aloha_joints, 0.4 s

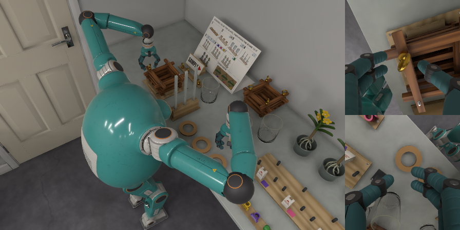R joints 95 102 -68 134 112 -89 -80, 305 -313 206, -1 -1 -100, -70 71 0, 25, tips 0 -22 146, 12 21 147, -12 20 146. L joints 53 111 -45 130 -75 77 18, 307 388 139, 0 0 -100, 94 -34 -1, 46, tips 0 32 145, 12 -31 147, -12 -31 146. Torso joints 474. Base. Camera -232 -705 1178, 34 53 -78, 85 -53 1
[0.933, 1.943, -0.779, 2.264, -1.311, 1.343, 0.315, 0.36, 0.000, 0.032, 0.145, 0.012, -0.031, 0.147, -0.012, -0.031, 0.146, 1.660, 1.782, -1.189, 2.338, 1.950, -1.562, -1.401, 0.20, 0.000, -0.022, 0.146, 0.012, 0.021, 0.147, -0.012, 0.020, 0.146, 0.474, 0.000, 0.000, 0.000]

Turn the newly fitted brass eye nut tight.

[0.910, 1.927, -0.748, 2.252, -1.317, 1.354, 1.231, 0.37, 0.000, 0.032, 0.145, 0.012, -0.031, 0.147, -0.012, -0.030, 0.146, 1.660, 1.782, -1.189, 2.338, 1.950, -1.562, -1.401, 0.20, 0.000, -0.021, 0.146, 0.012, 0.021, 0.147, -0.012, 0.021, 0.146, 0.474, 0.000, 0.000, 0.000]
